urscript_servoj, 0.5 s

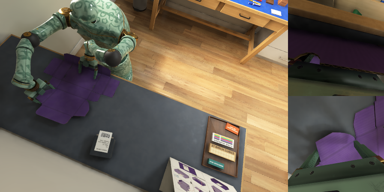R joints 122 12 -95 50 140 -115 -4, 699 -117 842, -4 4 -100, -98 17 4, 110. L joints 142 9 -108 139 101 -100 163, 445 33 818, 60 0 -80, 1 100 0, 109. Torso joints 104. Base. Camera 849 530 1780, -39 -5 -92, -36 93 10
servoj([2.1229, 0.2122, -1.6507, 0.8742, 2.4476, -2.0128, -0.0641]) # right
rq_move(0) # right
servoj([2.4781, 0.1508, -1.8919, 2.4259, 1.7611, -1.7373, 2.8418]) # left
rq_move(2) # left
set_torso([0.104])
set_base([0.000, 0.000, 0.0000])

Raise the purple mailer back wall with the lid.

servoj([2.2337, 0.4745, -1.5571, 1.2820, 2.5811, -1.9814, 0.0681]) # right
rq_move(69) # right
servoj([2.4614, 0.1420, -1.9119, 2.4008, 1.7642, -1.7364, 2.8291]) # left
rq_move(0) # left
set_torso([0.103])
set_base([0.000, 0.000, -0.0001])
